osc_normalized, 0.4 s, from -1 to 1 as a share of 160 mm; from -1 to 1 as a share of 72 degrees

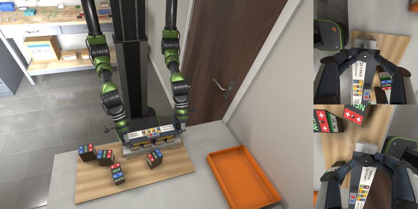R 603 -159 160, 0 0 -100, -96 -27 0, 41, tips 0 -30 145, 12 28 146, -12 28 147. L 602 144 161, 0 0 -100, 100 1 0, 41, tips 0 29 145, 12 -29 147, -12 -28 146. Base. Camera 1071 -144 901, -65 21 -73, 27 96 4

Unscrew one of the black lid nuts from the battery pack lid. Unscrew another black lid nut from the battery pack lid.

[-0.002, 0.003, -0.002, -0.003, 0.004, 0.042, 0.63, 0.000, 0.051, 0.000, 0.000, -0.044, 0.002, 0.000, -0.031, 0.000, 0.001, 0.001, -0.008, 0.000, 0.001, 0.042, 0.53, 0.000, -0.032, 0.002, 0.000, 0.032, 0.002, 0.000, 0.032, 0.002, 0.000, 0.000, 0.000]
